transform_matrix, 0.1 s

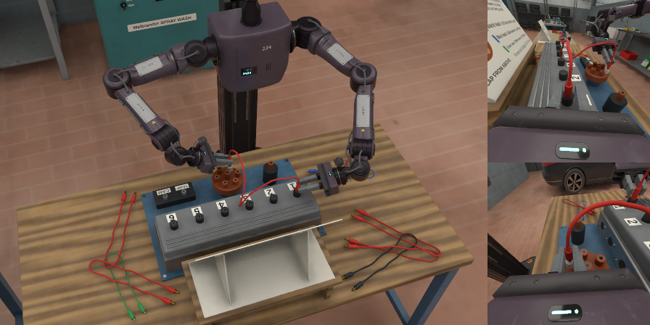R 409 -204 135, 0 90 -43, 100 0 0, 14. L 626 -11 164, -17 -95 -27, -98 18 0, 23. Base. Camera 1624 -562 1590, -62 21 -76, 32 95 1
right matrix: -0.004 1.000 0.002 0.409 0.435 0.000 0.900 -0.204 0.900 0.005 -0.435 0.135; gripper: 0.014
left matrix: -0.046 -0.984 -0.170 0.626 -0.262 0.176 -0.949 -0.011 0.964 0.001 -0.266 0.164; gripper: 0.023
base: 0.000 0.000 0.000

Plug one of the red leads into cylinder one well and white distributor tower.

right matrix: -0.003 1.000 0.003 0.410 0.437 -0.001 0.900 -0.204 0.900 0.004 -0.437 0.123; gripper: 0.000
left matrix: -0.046 -0.984 -0.170 0.629 -0.260 0.176 -0.949 0.005 0.964 0.000 -0.264 0.169
